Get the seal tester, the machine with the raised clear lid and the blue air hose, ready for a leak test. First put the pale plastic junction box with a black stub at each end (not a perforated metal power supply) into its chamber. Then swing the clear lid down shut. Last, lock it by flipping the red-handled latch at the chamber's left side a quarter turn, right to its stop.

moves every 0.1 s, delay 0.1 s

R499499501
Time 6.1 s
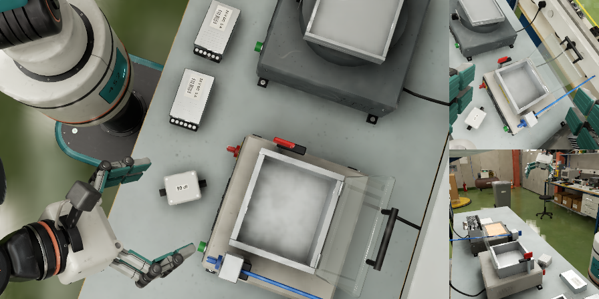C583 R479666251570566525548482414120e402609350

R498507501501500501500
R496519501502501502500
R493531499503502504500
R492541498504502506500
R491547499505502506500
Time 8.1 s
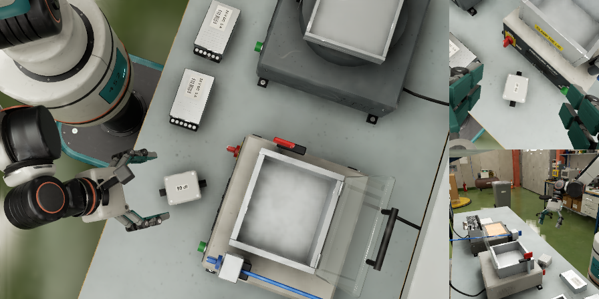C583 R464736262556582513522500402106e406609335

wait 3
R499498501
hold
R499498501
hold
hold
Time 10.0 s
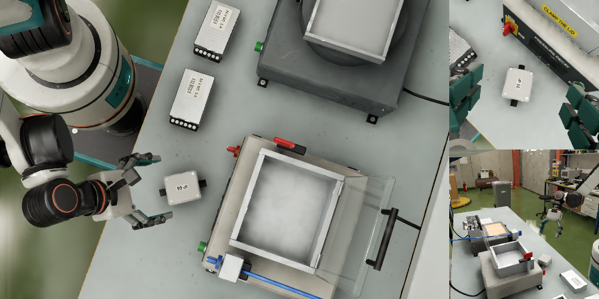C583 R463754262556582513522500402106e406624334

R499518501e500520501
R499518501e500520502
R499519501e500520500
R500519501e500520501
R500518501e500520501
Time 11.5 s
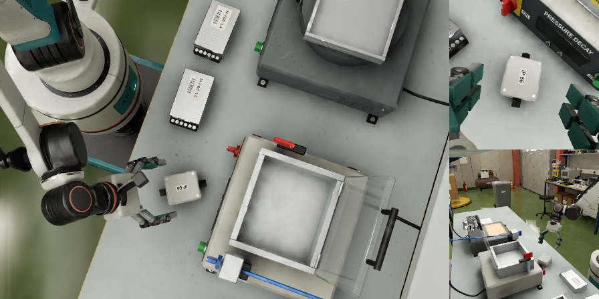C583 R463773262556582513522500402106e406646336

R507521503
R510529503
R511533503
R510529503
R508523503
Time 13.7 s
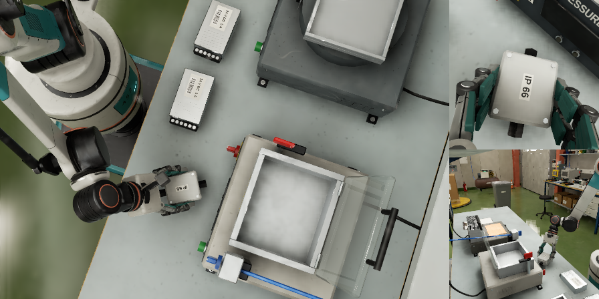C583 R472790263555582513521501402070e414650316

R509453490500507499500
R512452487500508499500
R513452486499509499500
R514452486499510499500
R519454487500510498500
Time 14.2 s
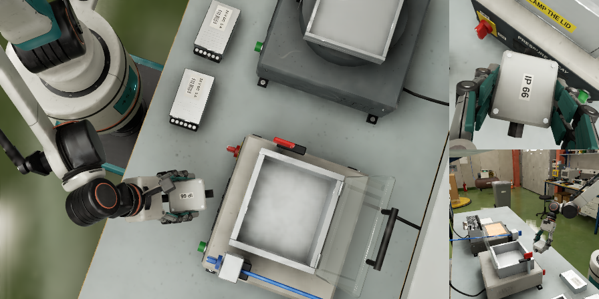C583 R477765257556583505509500400070e405646341

R525457488500510498500
R534465489499511499500
R541473492499511499500
R547483496500510499500
R550491499500509499500
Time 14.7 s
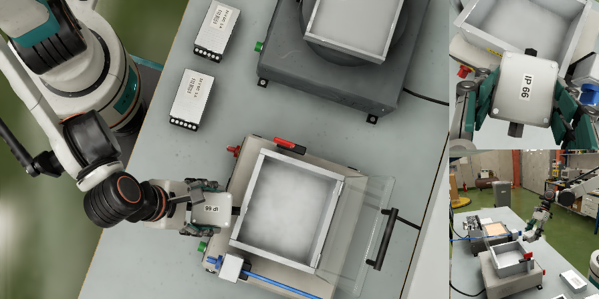C583 R493745251556583493489500401070e401646348

R551495500500509498500
R550497501500509498500
R546498501500508499500
R540498501499506499500
R530498500499505499500
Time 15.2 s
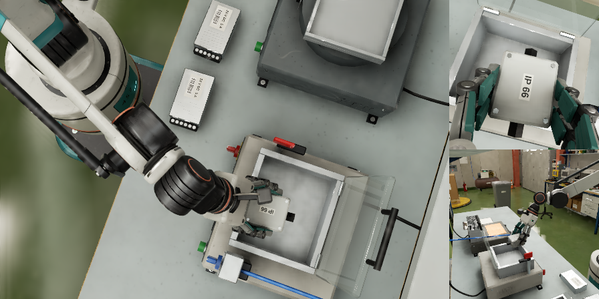C583 R520743251555582484472500404070e408646339

R520499501500504499500
R510499500
R503499500
hold
hold
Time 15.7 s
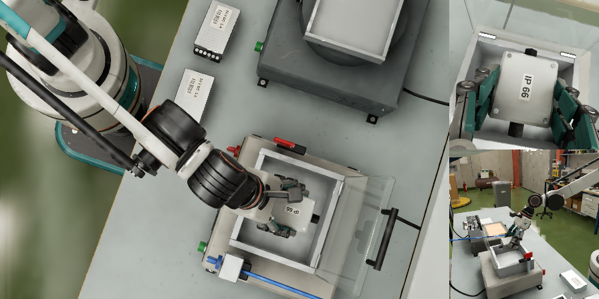C583 R530743251554582481467500406070e412646336

R499511501
R499524501
R500534500
R499538500
R499533500
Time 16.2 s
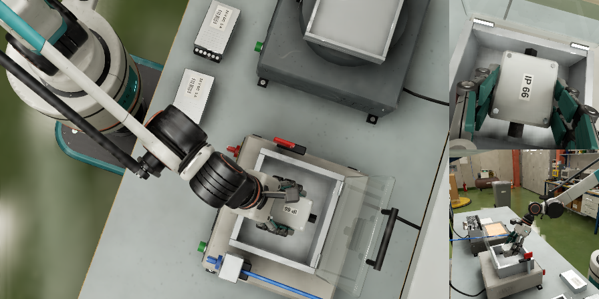C583 R531755251555581481467500406070e417647332

R499525501
R498517501
R498510501
R499504500
hold
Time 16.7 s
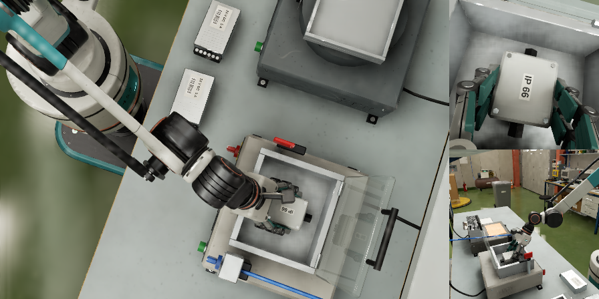C583 R531767251555582481467500406070e424649326

hold
R499499500500500500500
hold
hold
hold
R499498500
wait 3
R499499501500500500522
hold
hold
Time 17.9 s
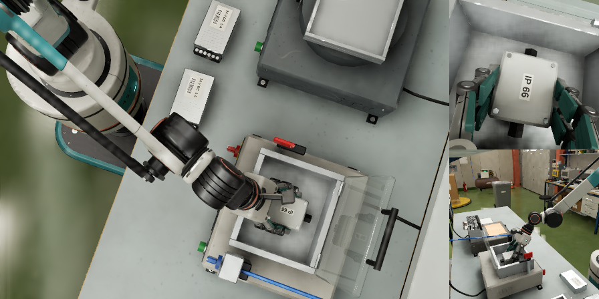C583 R531767251554582481467500406072e424649326

hold
R499495500
R499485501499499500500
R500472501498498501500
R500459501495494502500
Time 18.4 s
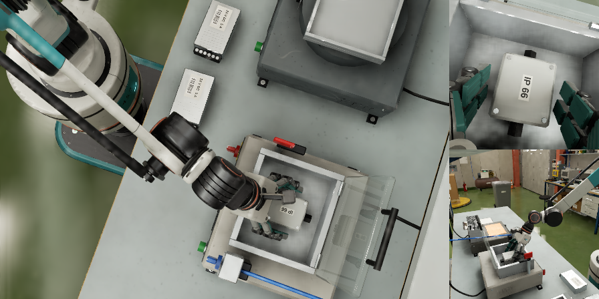C583 R531764251554582481468500405092e422649327

R502452500492489503500
R505454499491486504500
R508460497490485504460
R510464496490485503460
R510466496490485503460
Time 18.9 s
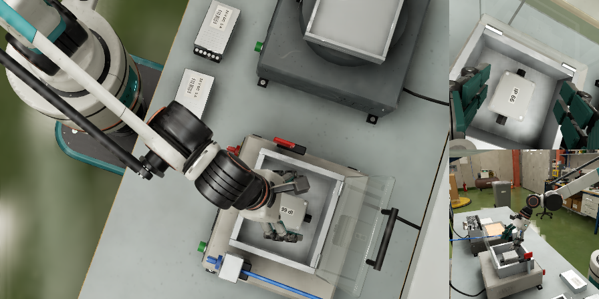C583 R533741251553583481488485402092e414647334

R510466497489485504460
R510466497489484504460
R510466497490484504477
R510466496490485504500
R510466496490485503500
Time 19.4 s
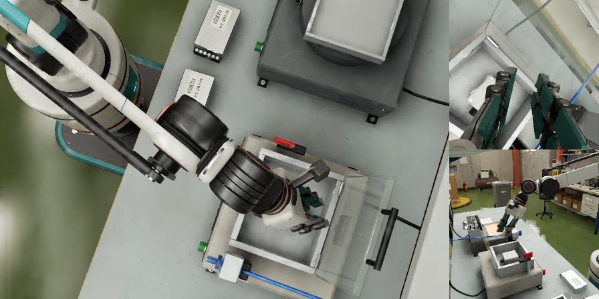C583 R539723249552583480519467408027e414647335

R510466497490485503500
R510466497490485504500
R510466497490485504500
R511468496490485504500
R511471496490484504500
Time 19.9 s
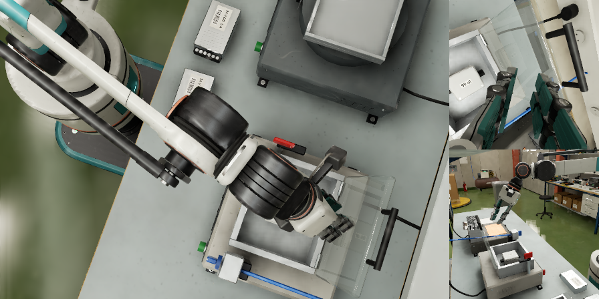C583 R545705247551584480547454425027e416647333

R512477496491484504500
R514483495491485504500
R515489495490485504500
R517494494490485504500
R518498494491485504500
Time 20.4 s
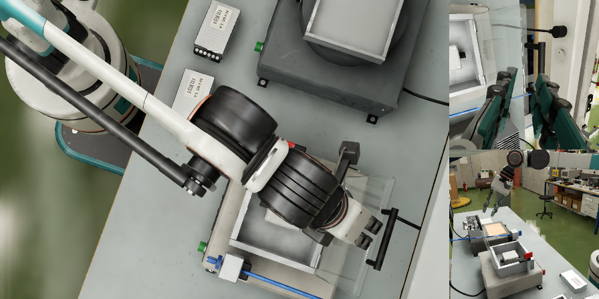C583 R553694244549585479570447452027e423649329

R518503493492486503500
R517513493495492502500
R515521494
R511519496
R507512497500500499500
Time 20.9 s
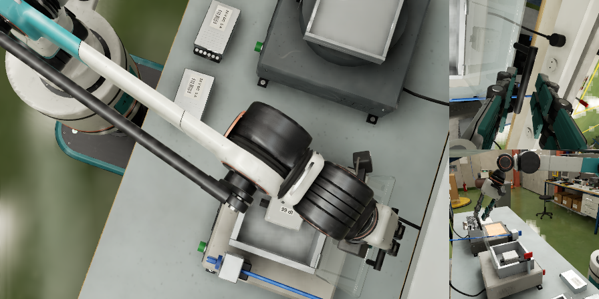C583 R563699240548585479580447472027e432652323

R502505499
hold
hold
R499498500500500500473
hold
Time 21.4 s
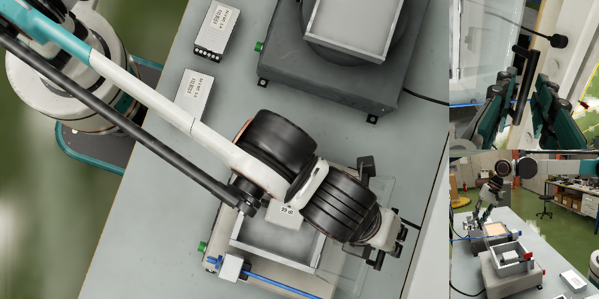C583 R565703239549584479580447472027e434652322

hold
hold
hold
hold
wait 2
R487497505500500499500
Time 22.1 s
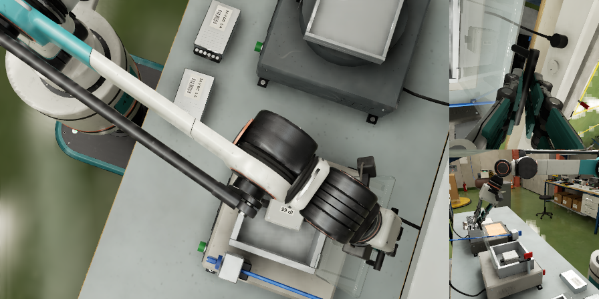C583 R565703239549585479580447472011e434652322

R474495510499500498500
R459495515499500498500
R453499517499500498500
R451504517499500498500
R451509517499500498500
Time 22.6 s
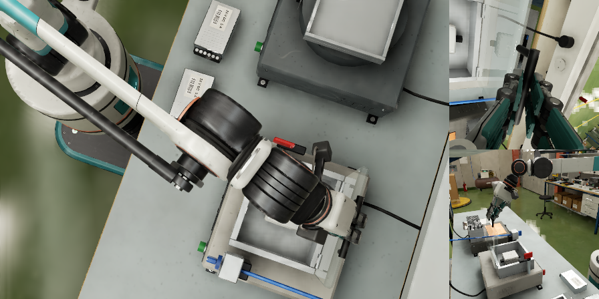C583 R548702245554581477576441473011e419648332

R453514517499500498500
R454518516499500497500
R456523516499500498500
R458527515499500498500
R462531514499500498500
